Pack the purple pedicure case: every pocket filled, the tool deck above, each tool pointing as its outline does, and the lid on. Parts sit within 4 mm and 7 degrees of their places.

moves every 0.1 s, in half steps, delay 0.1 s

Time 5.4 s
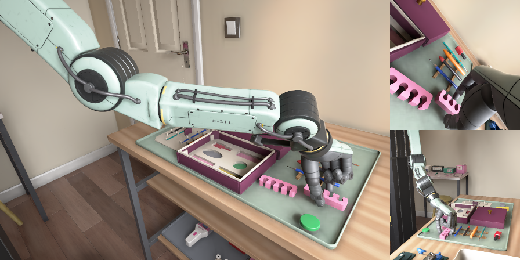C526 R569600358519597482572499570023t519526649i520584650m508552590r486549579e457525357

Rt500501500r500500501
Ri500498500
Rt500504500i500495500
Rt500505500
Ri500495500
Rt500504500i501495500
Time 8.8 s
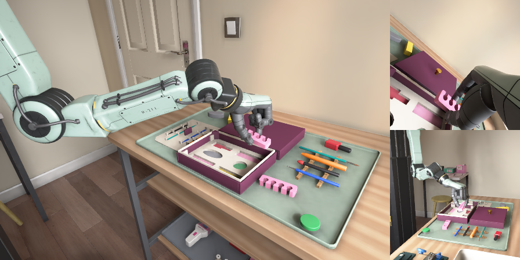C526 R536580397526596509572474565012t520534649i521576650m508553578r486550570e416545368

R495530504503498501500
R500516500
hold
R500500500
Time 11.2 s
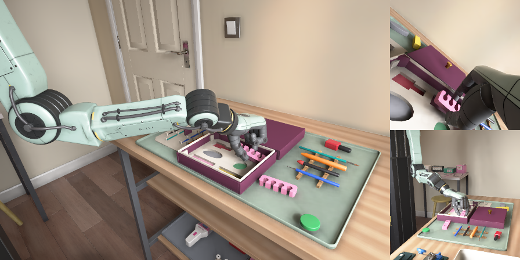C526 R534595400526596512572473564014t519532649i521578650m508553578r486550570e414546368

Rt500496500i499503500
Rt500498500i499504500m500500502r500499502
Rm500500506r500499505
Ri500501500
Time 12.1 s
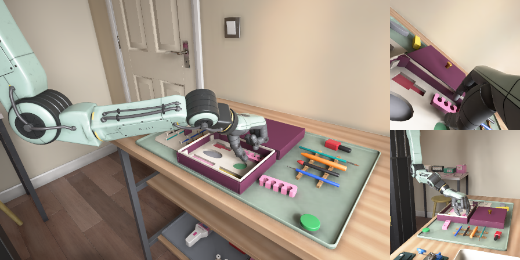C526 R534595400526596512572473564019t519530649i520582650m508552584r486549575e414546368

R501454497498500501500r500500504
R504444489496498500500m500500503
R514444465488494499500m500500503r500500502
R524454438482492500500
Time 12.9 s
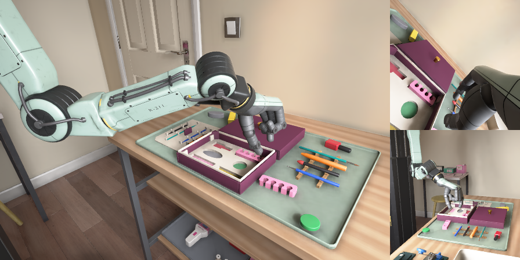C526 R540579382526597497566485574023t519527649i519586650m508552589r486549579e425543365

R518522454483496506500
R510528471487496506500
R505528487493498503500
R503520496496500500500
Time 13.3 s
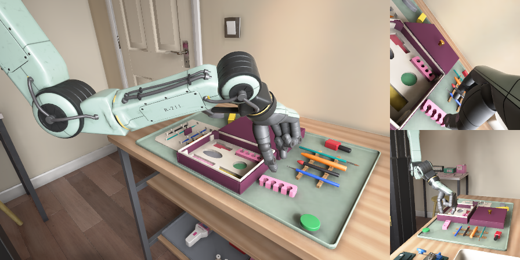C526 R544584370521597486563498578023t519527649i519586650m508552589r486549579e433540362

R500512500
hold
hold
hold
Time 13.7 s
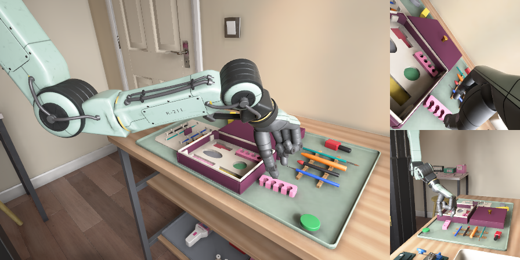C526 R545587369521597484562499578023t519527649i519586650m508552589r486549579e433540363

R500508500
R500520500
R500534500
R500544500500498500500
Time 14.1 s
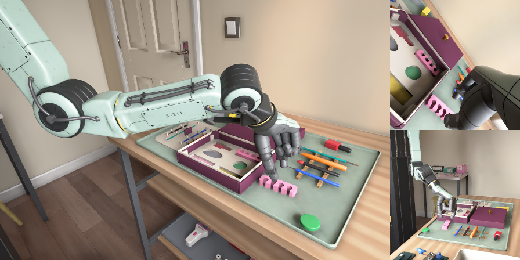C526 R545590369521597484563499578023t519527649i519586650m508552589r486549579e433540363

R500540500
R500530500
R500520500
R498512501
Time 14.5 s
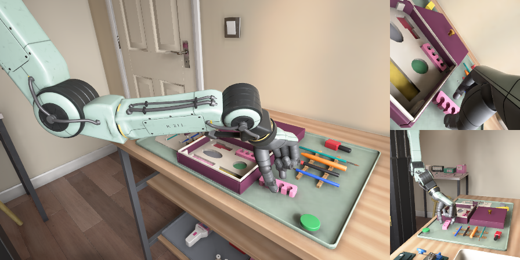C526 R545598369521597484562500579023t519527649i519586650m508552589r486549579e433540363

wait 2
R500500500
hold
Rt500502500i501496500
Rt500506500i501493500
Ri501493500
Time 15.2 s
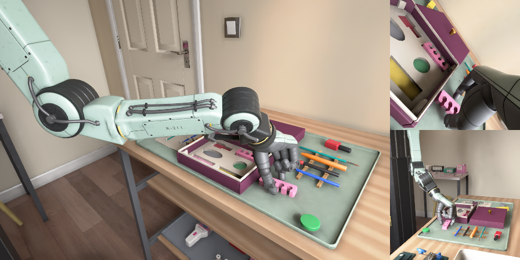C526 R545599369521597484562499579022t519527649i520585650m508552589r486549579e433540363

Rt500505500i501493500
Rt500504500i501493500
Rt500501500i500496500
Rt500504499i500495498
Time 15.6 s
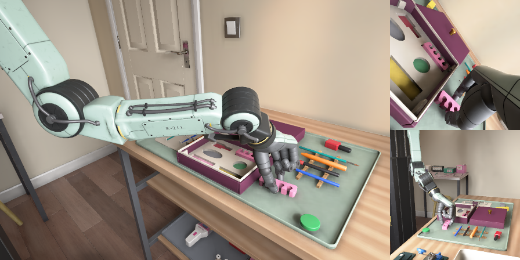C526 R545599369521597484562499579013t520533649i521577651m508552589r486549579e433540363

Rt501507498i501493497m500500496r500500496
Ri501494498
Rt501509498i501493498m500500496
Rt500508499i501493499m500500496r500500497
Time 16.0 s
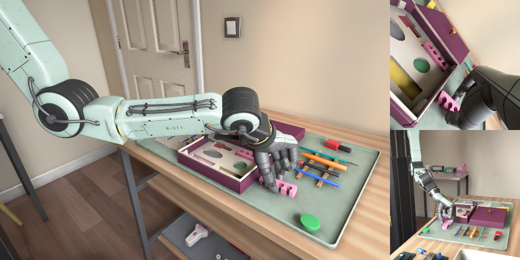C526 R545599369521597484562499579012t520533649i521576650m508552586r486549576e433540363

Rm500500496r500500497
hold
R500498500t501507498i501492498m500500496r500501497
R500486500
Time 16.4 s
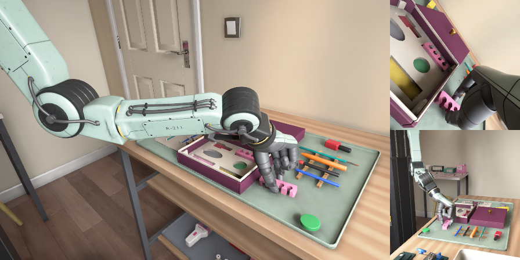C526 R545599369521597484562499579011t519534649i521576651m509552582r487549573e433540363

R500468500
R498448501503500501500m500501499r500501498
R494436505
R472430520506502499500
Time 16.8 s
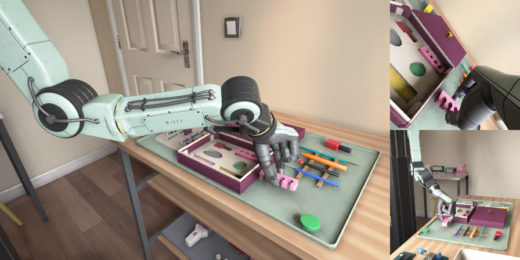C526 R545594369521597485562499579012t519533649i521576651m509552579r486550571e433540362

R445434537510502498500
R420452551512502497500
R408472559514502496500
R406488562508502503500
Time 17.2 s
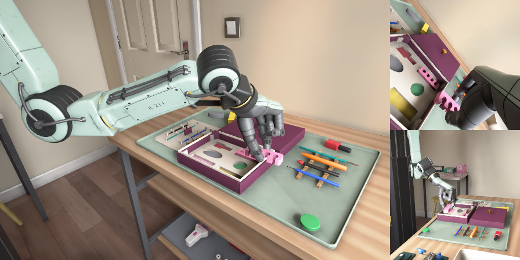C526 R534579377523597491563493577012t519533649i521576651m509553578r486551569e422544365

R409498565502504513500
R415506567491506522500
R418510565481506531500
R432516557478504533500
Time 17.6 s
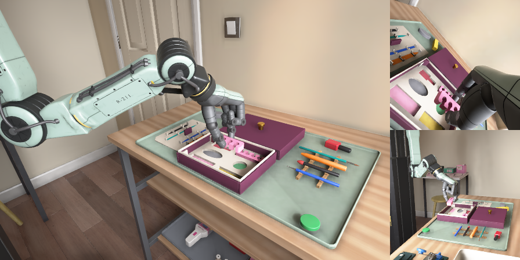C526 R513577391515598490566497575012t519533649i521576651m509553578r486551569e407547368

R445526548479504530500
R463534533485504525500
R480538518490502516500
R493534508
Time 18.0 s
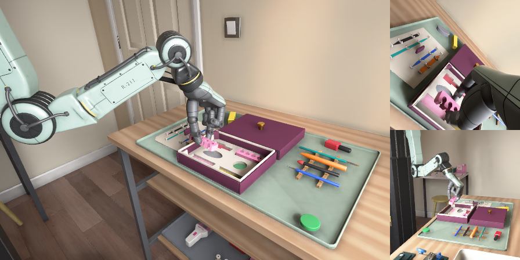C526 R500582401494597475566523571012t519533649i521576651m509553578r486551569e408547371

R499524503499500503500
R499512498
hold
R500502500
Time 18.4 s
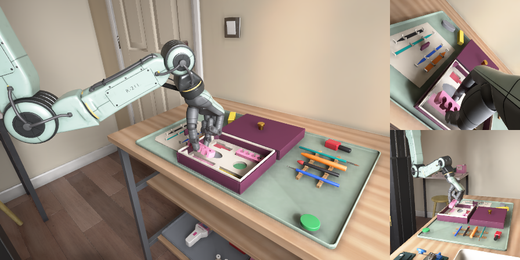C526 R499588401490596473566527570012t519533649i521576651m509553578r486551569e408547371

hold
hold
R499510503
R500522504499502498500
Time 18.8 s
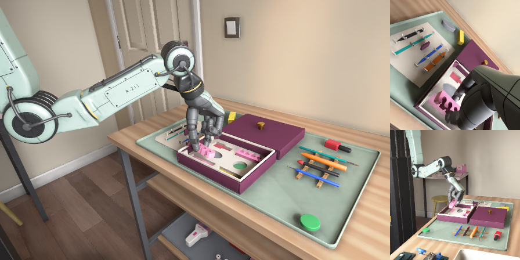C526 R499588401490596473566527571012t519533649i521576651m509553578r486551569e408547371

R499530503
R498530501
R498522501
R500510500
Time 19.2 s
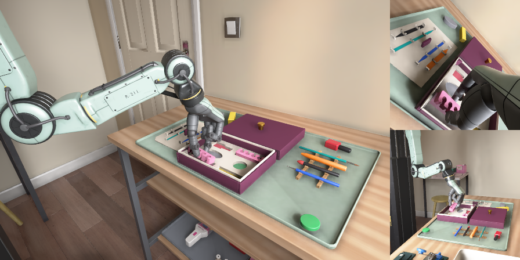C526 R498594402490596472566527570012t519533649i521576651m509553578r486551569e406547371

R501504497
R503500496
hold
hold
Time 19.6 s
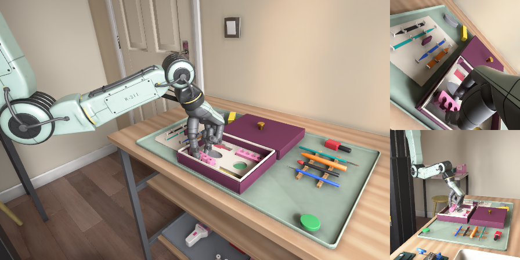C526 R499595402491596472566527570012t519533649i521576651m509553578r486551569e406547371

hold
Rt501504499i501496499
Rt500499500i500499500
Ri500501500
hold
Rt500499500i500501500
Ri500501500
Rt500496500i499505500
Ri499504500
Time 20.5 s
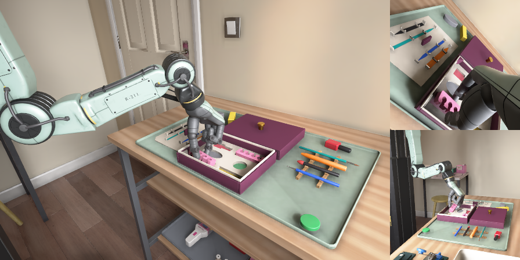C526 R499595402491596473566526570015t519531649i521578651m509553578r486551569e406547371

Rt500498500m500500501r500500501
Rt500501500i499502500
Rt500502500i500502500
hold
Ri500502500
hold
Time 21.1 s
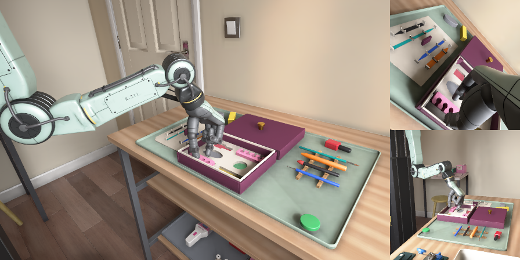C526 R499595402491596473567526570019t519529649i520581650m509553579r486551570e406547371

hold
R500486500
R500468500
R507448501503500496500m500499504r500499504
R518436500508500489500m499499507r500499506
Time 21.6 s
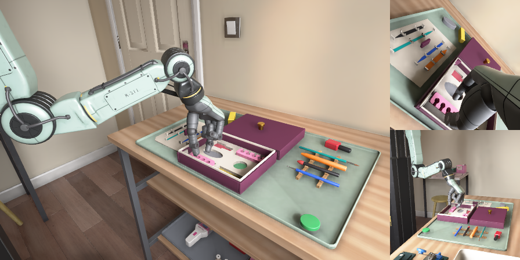C526 R499590402491596473567526570019t519530649i520583650m509553579r486551570e407547371

R545434501515500480500i500499500m499499507r500499506
R572438501520502473500m500500506r500499505
R588448503525502468500m500500503r500499504
R595460504527502467500m500501502
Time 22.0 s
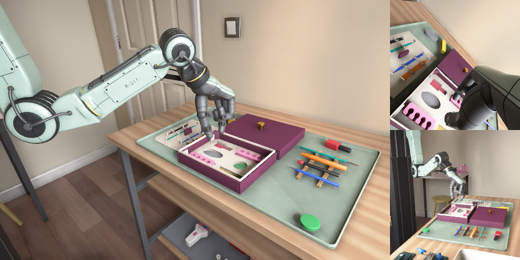C526 R512576403508599485570505571018t519530649i520582650m508552588r487549578e410547371

R600466506527504469500
R605468506527504472500
R607470507520506477500m500500501
R610470508513508485500
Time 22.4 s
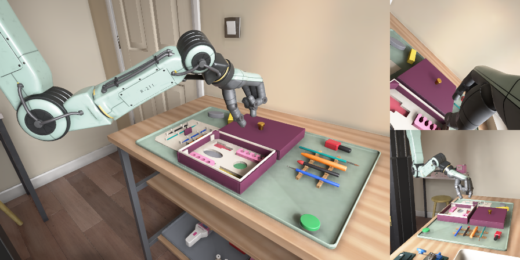C526 R535568405528596504570477568018t519530649i520582650m508553589r486548579e418545370

R613468510505508491500
R612468513498508496500
R609468515492510502500
R605468516485510505500
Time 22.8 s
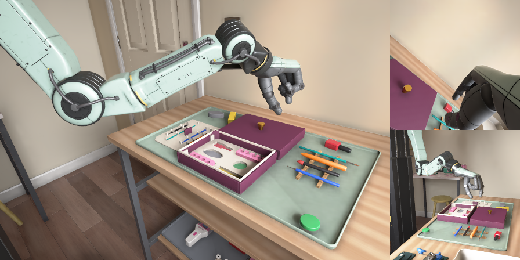C526 R560561407533594504573472563018t519530649i520582650m508552590r487548580e437538372

R601470516483510506500
R598472515482510504500
R592472516481508502500
R582474514483506501500
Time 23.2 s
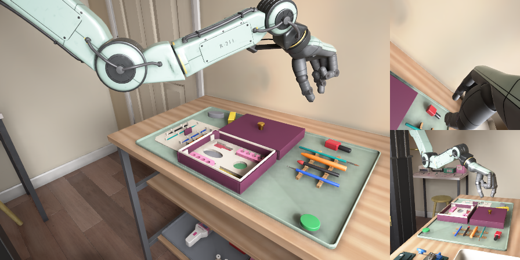C526 R582555410528595490578483560018t519530649i520582650m508552590r487548580e460523378

R572478512485506501500
R562482510488504499500
R551486509492502497500
R536490505495502498500
